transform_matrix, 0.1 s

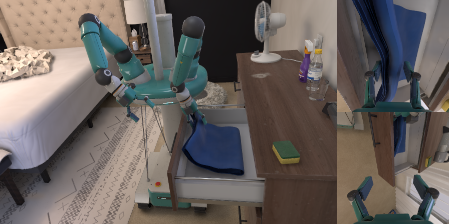R 512 36 958, 0 64 -77, 0 77 64, 96. L 321 241 785, 1 38 -92, 1 92 38, 55. Camera 1422 364 1480, -85 -21 -48, -18 98 -12
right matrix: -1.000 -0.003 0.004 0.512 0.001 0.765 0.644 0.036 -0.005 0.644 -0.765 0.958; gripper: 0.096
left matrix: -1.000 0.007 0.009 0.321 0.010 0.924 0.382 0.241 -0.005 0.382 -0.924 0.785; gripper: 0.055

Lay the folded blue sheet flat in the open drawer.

right matrix: -1.000 -0.002 0.001 0.516 -0.002 0.767 0.641 -0.007 -0.002 0.641 -0.767 0.976
left matrix: -1.000 0.000 -0.002 0.320 -0.001 0.904 0.428 0.254 0.002 0.428 -0.904 0.758; gripper: 0.045
